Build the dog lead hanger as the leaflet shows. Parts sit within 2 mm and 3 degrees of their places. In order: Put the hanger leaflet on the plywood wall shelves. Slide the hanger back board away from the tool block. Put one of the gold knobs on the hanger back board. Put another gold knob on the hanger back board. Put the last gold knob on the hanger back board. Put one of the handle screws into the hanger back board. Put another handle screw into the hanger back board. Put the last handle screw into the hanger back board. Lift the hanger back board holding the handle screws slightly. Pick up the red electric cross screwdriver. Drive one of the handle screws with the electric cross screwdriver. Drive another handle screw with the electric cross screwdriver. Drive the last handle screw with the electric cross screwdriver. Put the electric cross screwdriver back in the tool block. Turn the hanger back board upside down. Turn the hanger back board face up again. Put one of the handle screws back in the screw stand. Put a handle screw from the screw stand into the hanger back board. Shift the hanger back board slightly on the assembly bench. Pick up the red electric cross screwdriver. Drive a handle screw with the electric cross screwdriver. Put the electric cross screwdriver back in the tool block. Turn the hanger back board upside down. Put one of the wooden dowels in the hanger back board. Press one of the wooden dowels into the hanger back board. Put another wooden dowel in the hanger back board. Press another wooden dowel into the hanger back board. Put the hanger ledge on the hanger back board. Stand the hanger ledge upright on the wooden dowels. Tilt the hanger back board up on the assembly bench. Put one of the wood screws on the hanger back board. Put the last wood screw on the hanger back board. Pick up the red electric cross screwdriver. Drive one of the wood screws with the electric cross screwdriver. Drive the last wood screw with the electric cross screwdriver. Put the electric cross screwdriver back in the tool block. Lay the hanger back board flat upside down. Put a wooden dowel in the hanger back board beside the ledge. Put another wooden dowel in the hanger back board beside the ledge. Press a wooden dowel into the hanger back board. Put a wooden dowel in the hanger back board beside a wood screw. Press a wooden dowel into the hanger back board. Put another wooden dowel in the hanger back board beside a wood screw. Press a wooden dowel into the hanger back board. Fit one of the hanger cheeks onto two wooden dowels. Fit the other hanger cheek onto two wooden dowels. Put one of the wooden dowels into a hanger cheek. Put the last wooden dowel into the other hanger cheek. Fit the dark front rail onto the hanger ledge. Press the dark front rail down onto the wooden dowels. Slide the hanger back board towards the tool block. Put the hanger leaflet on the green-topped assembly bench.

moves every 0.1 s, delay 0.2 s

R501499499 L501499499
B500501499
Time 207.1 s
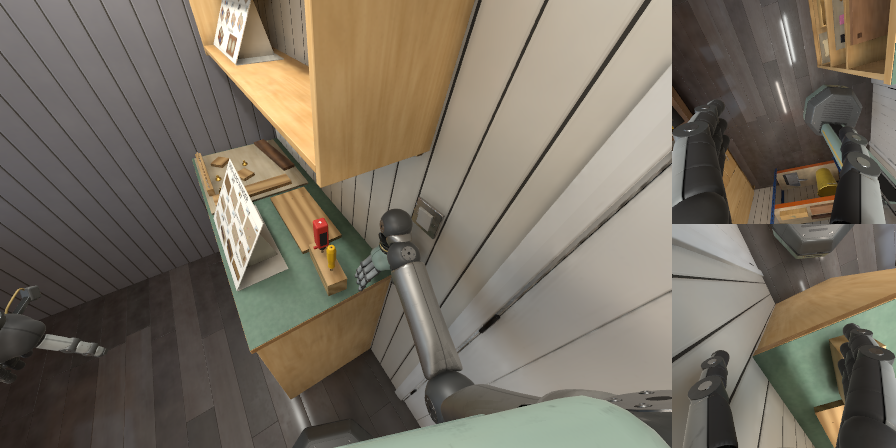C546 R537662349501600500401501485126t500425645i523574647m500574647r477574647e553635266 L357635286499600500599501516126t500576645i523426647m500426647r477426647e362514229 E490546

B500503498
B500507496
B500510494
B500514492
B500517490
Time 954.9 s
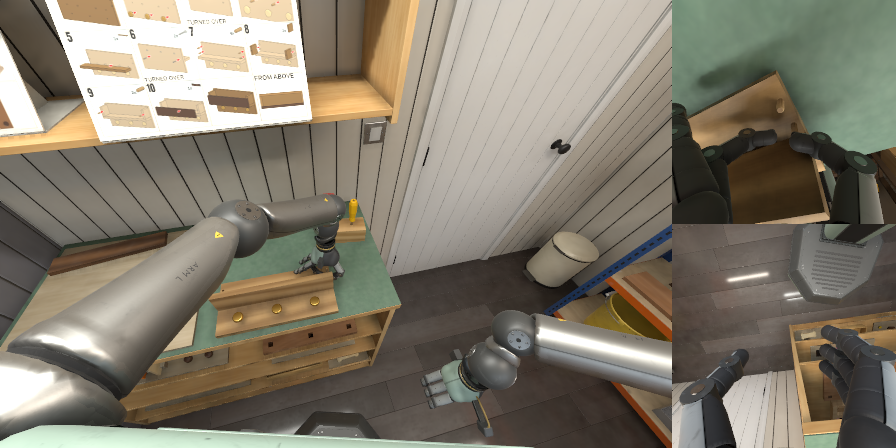C547 R571685276500600500401500485083t500449645i523550647m500549647r477550647e634582254 L489687360496599487595499468012t500515625i523398629m500485630r477399631e457576316 E502547

Lt500504507
Lt500505507
L496503499t500505508
L496493499t500506508
L496481499t500505508
L498470500t500503504
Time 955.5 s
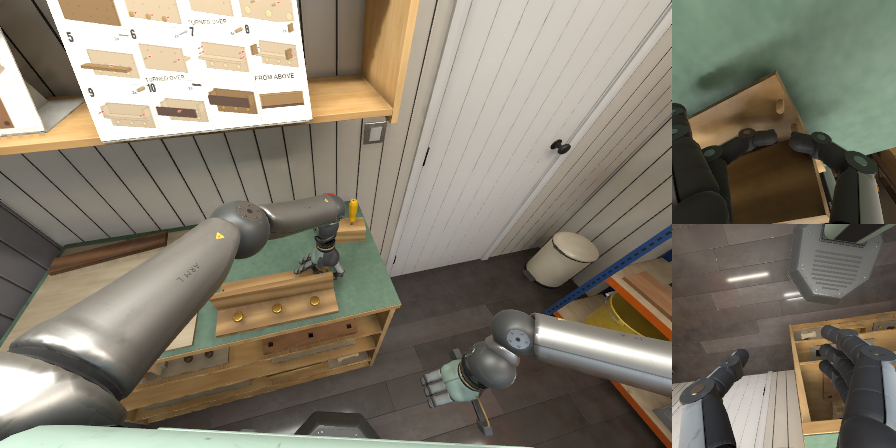C547 R571685277500600500401500485083t500449645i523550647m500549647r477550647e634582254 L489687360497599487595499468012t500515627i523398629m500485630r477399631e457576317 E502547

L498462500t500499498
L498459499t500497495
L498462498
L499471497
L499482496
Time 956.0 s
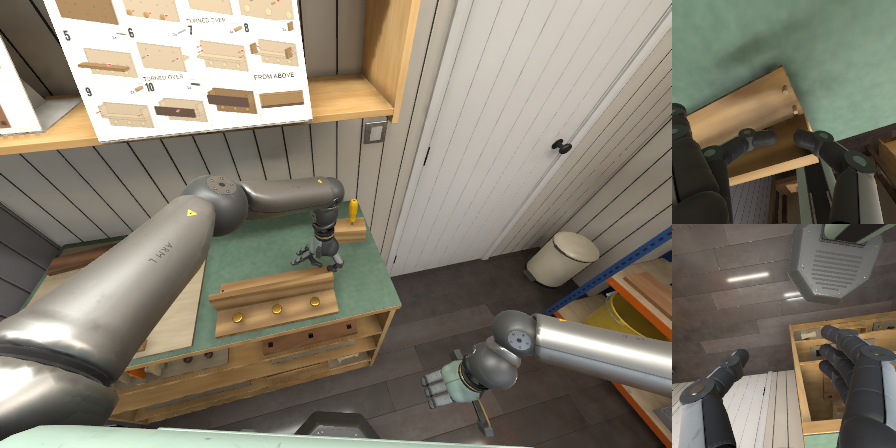C547 R571684276500600500401500485083t500449645i523550647m500549647r477550647e634582253 L488671360496599487595500468016t500518631i523398629m500485630r477399631e449564319 E502547

hold
L499498498
hold
hold
B500502501
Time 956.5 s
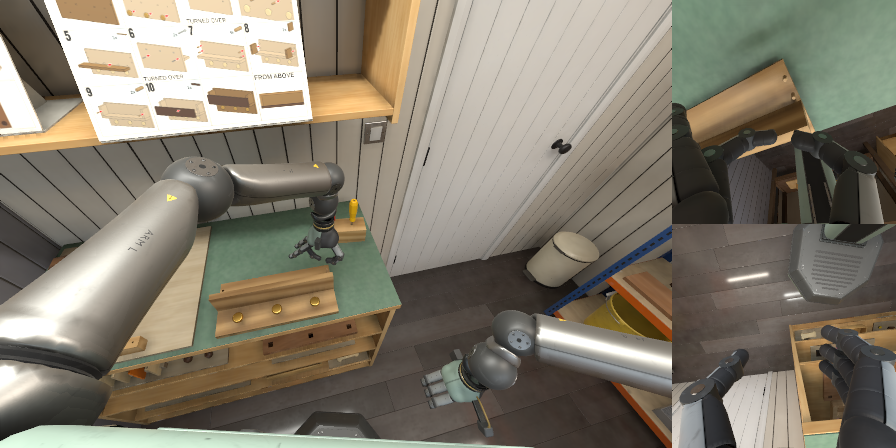C547 R571685276500600500401500485083t500449645i523550647m500549647r477550647e634582253 L488663359496599487595500468014t500517629i523398629m500485630r477399631e446559320 E502547

L499499499 B501510506
B503522513
B504535521
B505547528
B505555533
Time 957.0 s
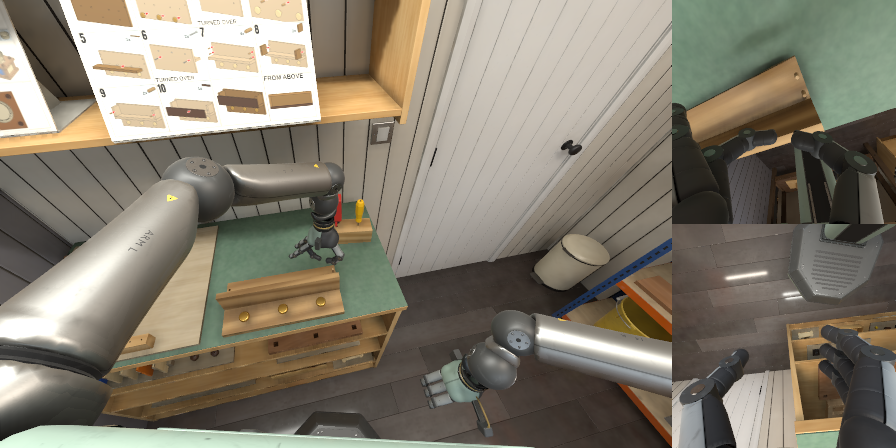C547 R569685276499600500401499485083t500449645i523550647m500549647r477550647e633582252 L487663360495599487595501468014t500517629i523398629m500485630r477399631e445559321 E502547

L497499498 B505562537
B505562537
B506562537
B505559536
B504553532
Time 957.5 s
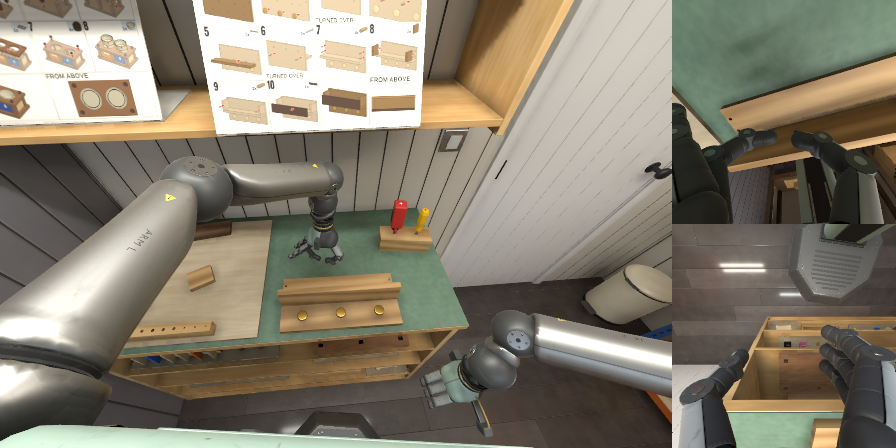C547 R571684275500600500401500485083t500449645i523550647m500549647r477550647e639582250 L488663359496599487595499468014t500517629i523398629m500485630r477399631e451559320 E502547

B504543526
B504533520
B502520513
hold
hold
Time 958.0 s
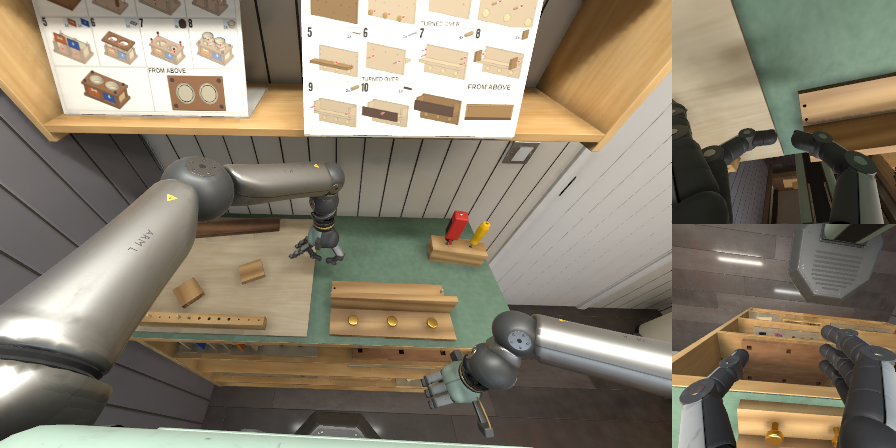C547 R572684275501600500401501485083t500449645i523550647m500549647r477550647e637582252 L489663359496599487595499468014t500517629i523398629m500485630r477399631e448559320 E502547

hold
hold
hold
hold
hold
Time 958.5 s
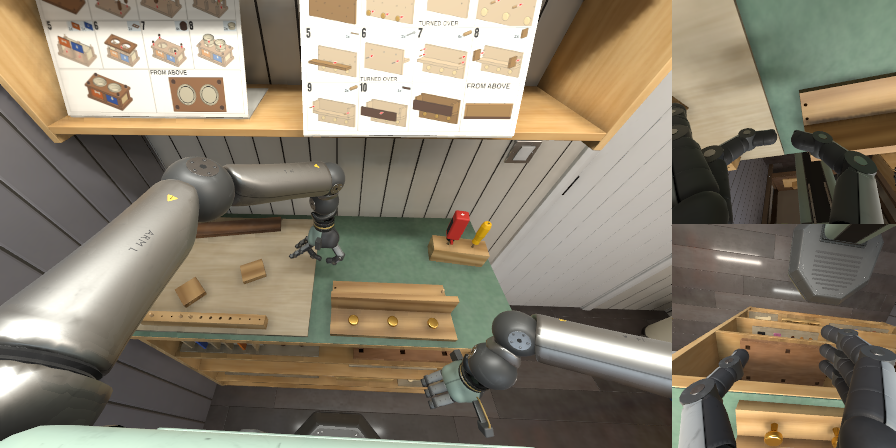C547 R570685276500600500401500485083t500449645i523550647m500549647r477550647e633582253 L488663360495599487595500468014t500517629i523398629m500485630r477399631e444559321 E502547

hold
hold
hold
L491500496501496500500t500501500m500499500
L481501492501491501500
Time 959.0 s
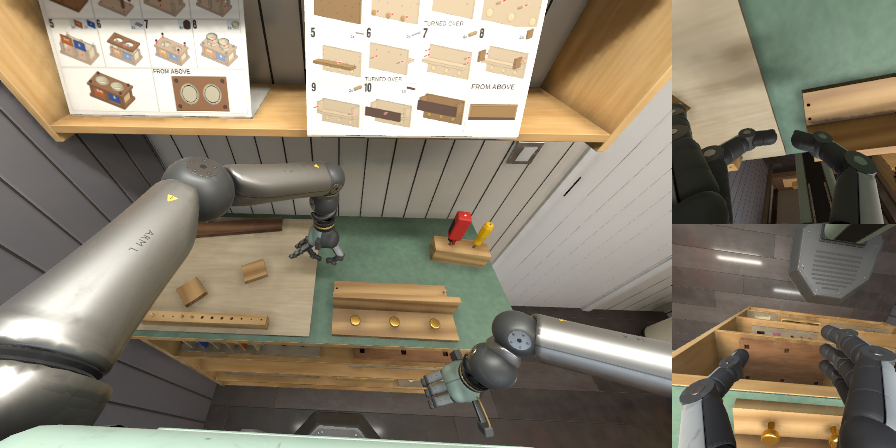C547 R571685276500600500401500485083t500449645i523550647m500549647r477550647e634582253 L488663359496599487595500468014t500517629i523398629m500485630r477399631e446559320 E502547

L472501489501487501500
L468501487501485501500
L466502486501483501500e464495497
L465502485501482502500e465494495
L466501485502482502500e464497493
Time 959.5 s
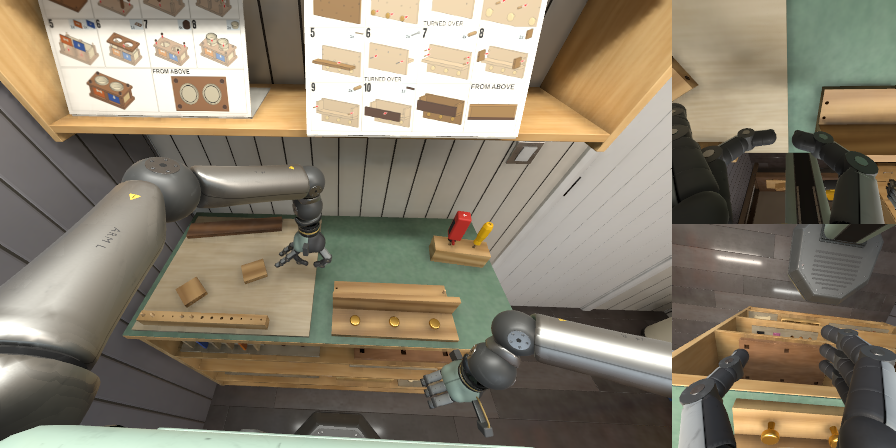C547 R571684276500600500401500485083t500449645i523550647m500549647r477550647e635582253 L477664355497599488599502489016t500518629i523398629m500484630r477399631e432559320 E502547

L465502485502482502500e464503492
L465503485501482502500e467503490
L465503485501482502500e468502488
L466502486501482501500e468502487
L467502486501482501500e469504486
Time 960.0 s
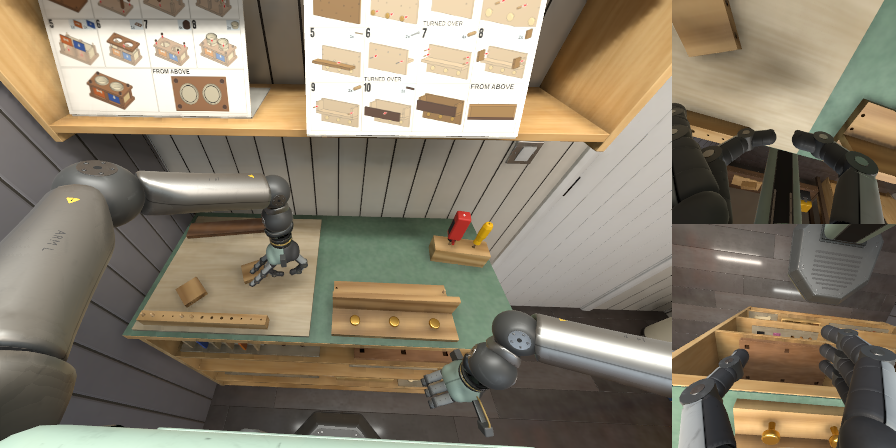C547 R571685276500600500401500485083t500449645i523550647m500549647r477550647e635582253 L458666348497599490597505523016t500518629i523398629m500484630r477399631e412558316 E502547

L469502487501482502500
L469502487501482502500
L469502487502482501500
L469502486502482501500
L469501487501482501500
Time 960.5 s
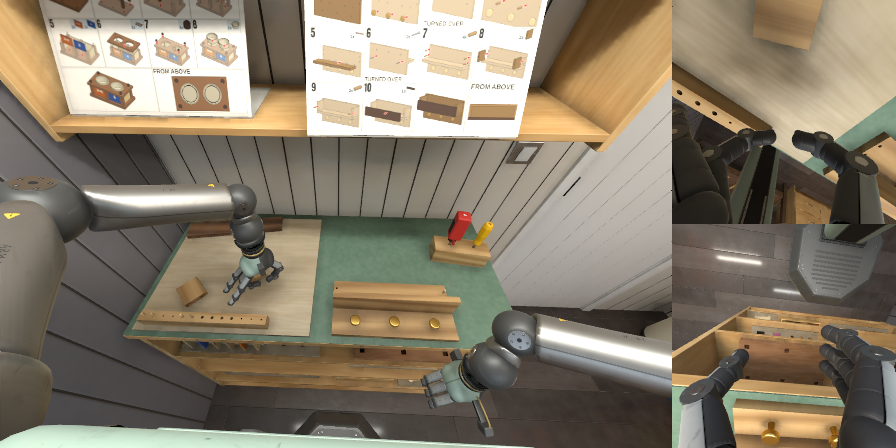C547 R571685276500600500401500485083t500449645i523550647m500549647r477550647e635582253 L441667341498600491584507554016t500518629i523398629m500484630r477399631e395559309 E502547

L468502487501481501500
L469502487501482501500
L468502486501482501500
L466502485501482501500
L465502485501482501500
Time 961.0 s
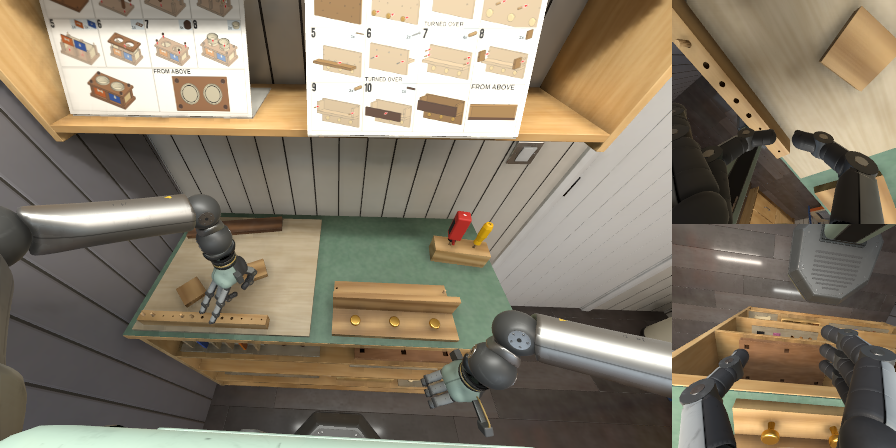C547 R571684276500600500401500485083t500449645i523550647m500549647r477550647e635582253 L427668335499600493563506577016t500518629i523398629m500484630r477399631e380560297 E502547

L464502485501482500500
L464502485501482500500
L463503484501482501500
L463503484501482501500
L467502486501484501500
